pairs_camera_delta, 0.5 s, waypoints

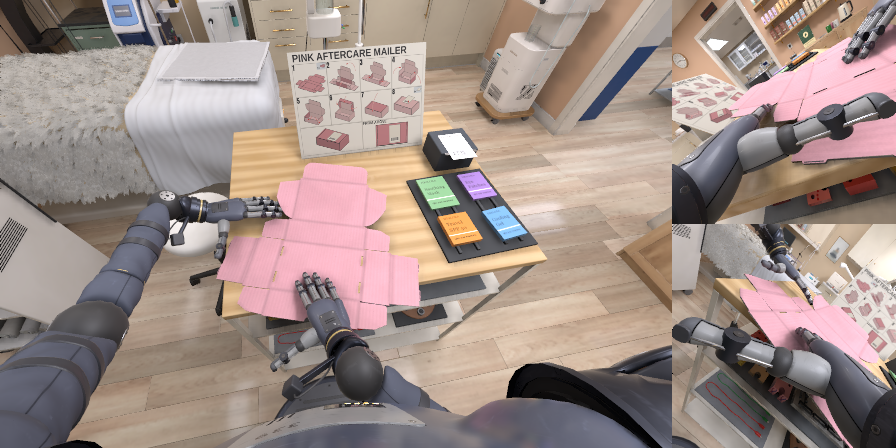R -44 229 619, -13 44 89, -38 -85 37, 96, tips 122 2 32, 27 145 95, 4 157 97, -17 148 94, -38 124 85. L -233 22 763, 38 52 76, -88 45 13, 96, tips 122 -1 31, 27 -143 97, 4 -151 105, -17 -145 97, -39 -125 82. Base. Head -8 54. Camera 1481, 0 -59 -81

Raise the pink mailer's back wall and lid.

R: position x=+1 y=+7 z=+5 rotation rx=-2.5 ry=+0.6 rz=-0.8 thumb thumb_x=+0 thumb_y=-1 thumb_z=-1 index index_x=-2 index_y=-6 index_z=+7 middle middle_x=+3 middle_y=-13 middle_z=+13 ring ring_x=-3 ring_y=-5 ring_z=+5 little little_x=+0 little_y=+0 little_z=+0 | L: position x=+0 y=-1 z=+0 rotation rx=+0.2 ry=+0.4 rz=-0.1 thumb thumb_x=+0 thumb_y=+0 thumb_z=+0 index index_x=+0 index_y=+0 index_z=+0 middle middle_x=+3 middle_y=-9 middle_z=-12 ring ring_x=+0 ring_y=+0 ring_z=+0 little little_x=+0 little_y=+0 little_z=+0 | base forward=+0 left=+0 turn_left=+0.0
